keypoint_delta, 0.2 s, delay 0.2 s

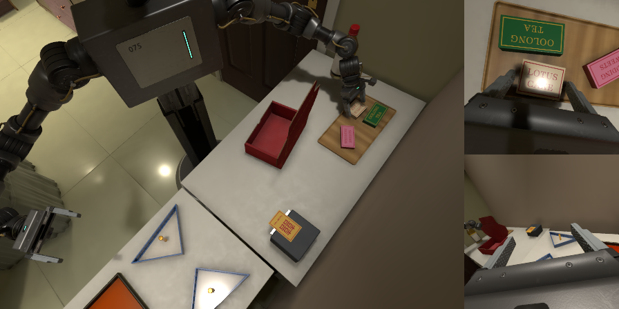R -530 679 115, 98 7 -18, -19 5 -98, 110. L 473 1008 733, 33 88 -35, -73 0 -68, 99. Base. Camera 1005, -9 89 45, 99 10 0

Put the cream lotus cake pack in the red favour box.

R500500500 L501508499500500501499500501 B500500500
